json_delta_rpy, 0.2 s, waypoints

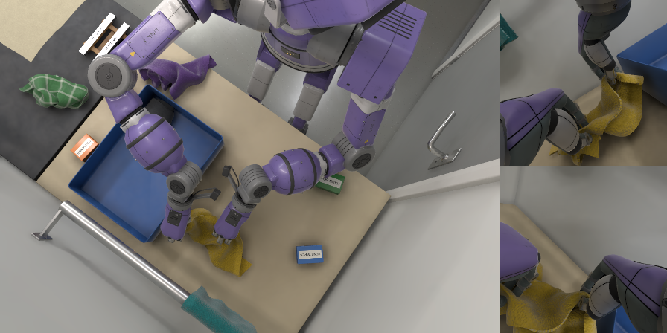R 578 -64 79, 9 1 -100, 99 9 9, 0, tips 13 44 122, 19 59 126, 3 58 126, -12 51 122. L 526 35 53, 22 -5 -97, -97 6 -22, 5, tips 16 -40 123, 21 -61 125, 4 -60 125, -13 -56 122. Base. Camera 498 108 1302, -13 -7 -99, -44 90 0

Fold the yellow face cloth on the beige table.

{"right": {"position": {"x": -0.9, "y": 1.8, "z": 6.0}, "rotation": {"roll": 0.1, "pitch": 0.0, "yaw": -0.8}, "thumb": {"thumb_x": 5.3, "thumb_y": 22.3, "thumb_z": -11.2}, "index": {"index_x": 1.0, "index_y": -19.4, "index_z": -7.9}, "middle": {"middle_x": 1.0, "middle_y": -10.2, "middle_z": -4.9}, "ring": {"ring_x": 0.0, "ring_y": -0.1, "ring_z": 0.0}}, "left": {"position": {"x": 0.9, "y": 2.7, "z": 6.0}, "rotation": {"roll": 0.0, "pitch": 0.1, "yaw": -0.1}, "grip": 0.00, "thumb": {"thumb_x": 2.7, "thumb_y": -24.7, "thumb_z": -11.5}, "index": {"index_x": -0.7, "index_y": 18.0, "index_z": -7.1}, "middle": {"middle_x": 0.6, "middle_y": 8.2, "middle_z": -3.7}, "ring": {"ring_x": 0.1, "ring_y": 1.0, "ring_z": -0.2}}, "base": {"forward": -0.4, "left": -0.2, "turn_left": 0.0}}
